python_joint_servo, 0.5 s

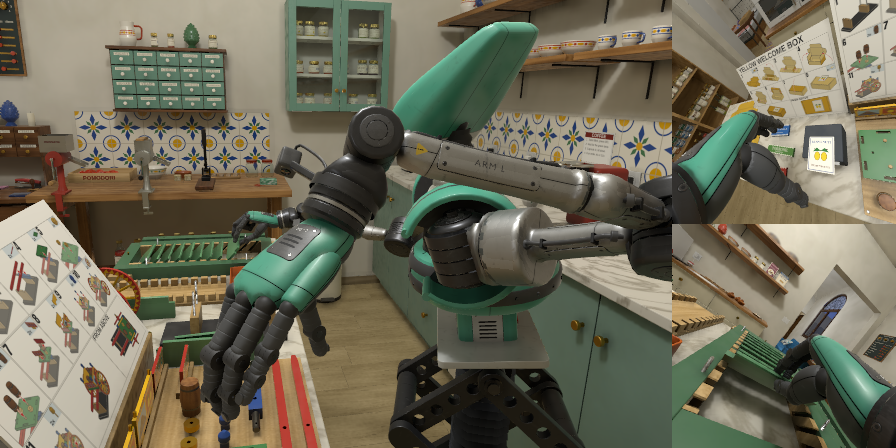R joints 36 45 -6 69 102 -37 -59, 682 -416 931, 63 25 -74, 69 25 68, 2, tips 15 38 124, 24 55 126, 6 56 125, -10 42 56, -22 42 51. L joints 77 143 -50 125 93 -75 47, 235 567 1130, 1 0 -100, -57 -82 -1, 96, tips 15 12 123, 21 -106 124, 4 -106 125, -13 -107 122, -28 -104 102. Torso joints 231. Base. Camera 105 936 1366, 19 -95 -25, -98 -20 2
right.servo_j([0.628, 0.779, -0.103, 1.204, 1.773, -0.642, -1.026])
right.gripper.move(0.002)
right.move_thumb(0.015, 0.038, 0.124)
right.move_index(0.024, 0.055, 0.126)
right.move_middle(0.006, 0.056, 0.125)
right.move_ring(-0.010, 0.042, 0.056)
right.move_little(-0.022, 0.042, 0.051)
left.servo_j([1.350, 2.499, -0.866, 2.181, 1.628, -1.311, 0.824])
left.gripper.move(0.096)
left.move_thumb(0.015, 0.012, 0.123)
left.move_index(0.021, -0.106, 0.124)
left.move_middle(0.004, -0.106, 0.125)
left.move_ring(-0.013, -0.107, 0.122)
left.move_little(-0.028, -0.104, 0.102)
torso.move(0.231)
base.move(0.000, 0.000, 0.000)

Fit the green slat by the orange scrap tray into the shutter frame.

right.servo_j([0.713, 0.673, -0.086, 1.032, 1.822, -0.690, -1.199])
right.gripper.move(0.000)
right.move_thumb(0.016, 0.051, 0.120)
right.move_index(0.022, 0.048, 0.123)
right.move_middle(0.006, 0.051, 0.123)
right.move_ring(-0.011, 0.042, 0.056)
right.move_little(-0.021, 0.041, 0.052)
